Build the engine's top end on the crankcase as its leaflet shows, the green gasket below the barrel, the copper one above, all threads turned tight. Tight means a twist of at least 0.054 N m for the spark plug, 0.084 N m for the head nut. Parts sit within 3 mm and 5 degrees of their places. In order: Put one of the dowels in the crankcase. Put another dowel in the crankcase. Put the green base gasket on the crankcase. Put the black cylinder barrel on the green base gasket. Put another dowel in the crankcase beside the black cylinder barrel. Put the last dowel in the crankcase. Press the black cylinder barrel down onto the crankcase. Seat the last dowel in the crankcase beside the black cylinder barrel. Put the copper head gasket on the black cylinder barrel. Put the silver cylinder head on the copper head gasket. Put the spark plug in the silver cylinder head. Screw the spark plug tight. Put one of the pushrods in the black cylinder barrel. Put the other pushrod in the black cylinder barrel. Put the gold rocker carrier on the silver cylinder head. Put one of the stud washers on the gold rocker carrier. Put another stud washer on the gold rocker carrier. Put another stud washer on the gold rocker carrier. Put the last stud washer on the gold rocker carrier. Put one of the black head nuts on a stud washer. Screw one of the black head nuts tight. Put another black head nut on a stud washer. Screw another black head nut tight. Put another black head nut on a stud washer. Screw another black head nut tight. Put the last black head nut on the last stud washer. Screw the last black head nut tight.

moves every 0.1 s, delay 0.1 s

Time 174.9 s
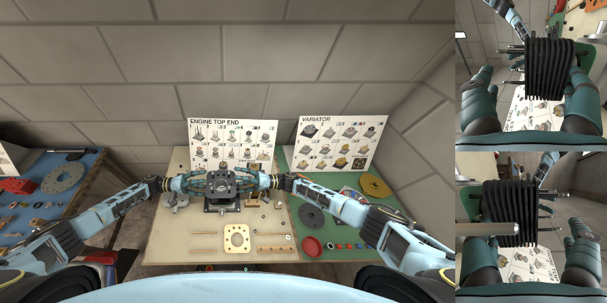C551 R507642324400498501502400500112t518434631i519566631m481566631r481434631e593599268 L474641321600498500502600500112t519566631i519434631m481434631r481566631e398600260 E500552

R494492498 L501499498
R494492498 L500503498
R495493498 L497506498r500494502
L491506498t500496502
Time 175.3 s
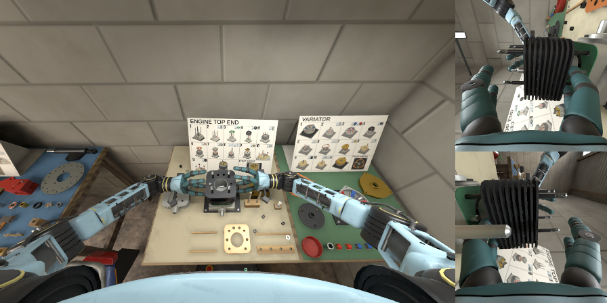C551 R506640324400498501502400500112t518433631i519566631m481566631r481433631e594599268 L474641321600497500503600500112t519564632i519434631m481434631r481564632e398600260 E500552

Rr500508503 L483504498t500498501r500497501
Rt501511504r500509503 L483502498t500501500r500501500
Lt500504498r500505498
Rt501512505 Lt500505498r500505498
